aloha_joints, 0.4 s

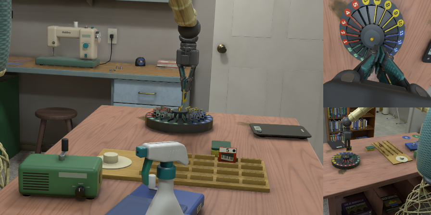R joints 107 7 40 75 -54 -53 -4, 862 6 927, 0 0 -100, 78 -63 0, 2. Torso joints 761. Base. Camera -16 -1784 1271, 39 90 -21, 92 -39 4
[1.869, 0.123, 0.696, 1.310, -0.948, -0.917, -0.064, 0.02, 0.761, 0.000, 0.000, 0.000]

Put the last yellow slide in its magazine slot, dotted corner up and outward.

[1.763, -0.022, 0.778, 1.122, -0.968, -0.985, -0.359, 0.00, 0.760, 0.000, 0.000, 0.000]
